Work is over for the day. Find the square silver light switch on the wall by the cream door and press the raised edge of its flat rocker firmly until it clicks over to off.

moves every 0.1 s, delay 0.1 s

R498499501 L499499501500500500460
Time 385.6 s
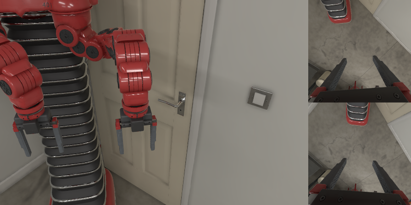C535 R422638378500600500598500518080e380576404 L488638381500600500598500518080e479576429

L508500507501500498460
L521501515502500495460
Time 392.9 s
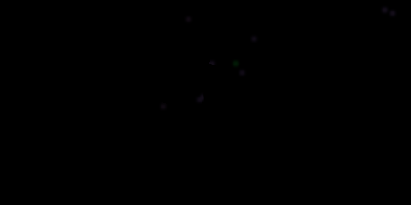C535 R422638378500600500598500518080e380575404 L592641448575560528562422504080e503602462

done
